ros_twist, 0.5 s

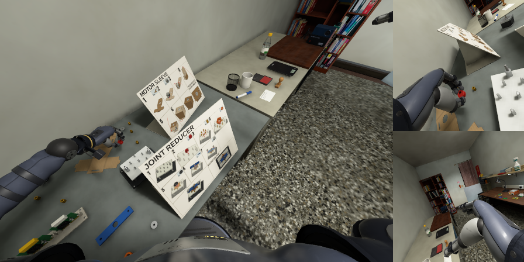R 470 -467 584, 91 -5 -40, 8 -95 31, 96, tips 15 -12 123, 21 106 124, 4 106 125, -13 107 122, -28 104 102. L 513 330 112, 24 -9 -97, -91 33 -26, 13, tips 15 -32 124, 24 -61 125, 5 -59 126, -10 -42 56, -22 -42 51. Base. Camera 125 -5 654, 62 -4 -79, -6 -100 0

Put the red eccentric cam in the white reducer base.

right_twist: {linear: {x: 0.000, y: 0.000, z: 0.000}, angular: {x: 0.00, y: 0.00, z: 0.00}}
right_gripper: {position: 0.096}
right_thumb: {thumb_x: 0.000, thumb_y: 0.000, thumb_z: 0.000}
right_index: {index_x: 0.000, index_y: 0.000, index_z: 0.000}
right_middle: {middle_x: 0.000, middle_y: 0.000, middle_z: 0.000}
right_ring: {ring_x: 0.000, ring_y: 0.000, ring_z: 0.000}
right_little: {little_x: 0.000, little_y: 0.000, little_z: 0.000}
left_twist: {linear: {x: -0.022, y: -0.025, z: 0.011}, angular: {x: 0.01, y: 0.03, z: -0.72}}
left_gripper: {position: 0.000}
left_thumb: {thumb_x: 0.000, thumb_y: 0.000, thumb_z: 0.000}
left_index: {index_x: 0.000, index_y: 0.000, index_z: 0.000}
left_middle: {middle_x: 0.000, middle_y: 0.000, middle_z: 0.000}
left_ring: {ring_x: 0.000, ring_y: 0.000, ring_z: 0.000}
left_little: {little_x: 0.000, little_y: 0.000, little_z: 0.000}
cmd_vel: {linear: {x: 0.000, y: 0.000}, angular: {z: 0.000}}
